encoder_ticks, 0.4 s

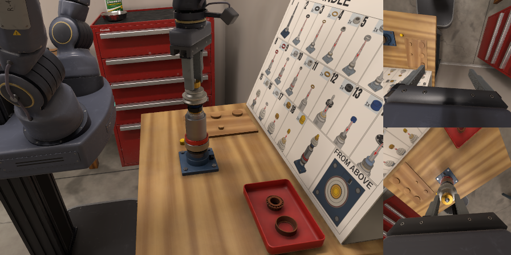R joints 17 15 29 104 -29 69 -124, 414 -225 238, 0 0 -100, -55 -83 0, 37. L joints -14 17 3 83 -20 86 20, 452 184 342, 0 0 -100, 0 100 0, 110. Torso joints 504. Base. Camera 337 -831 481, 9 85 -52, 99 -14 -5
2246,2219,2375,3234,1719,2836,640,37,1887,2243,2082,2994,1820,3028,2271,110,504,0,0,2048

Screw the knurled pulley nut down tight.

2284,2225,2422,3234,1705,2843,278,37,1887,2243,2082,2994,1820,3028,2271,110,504,0,0,2048
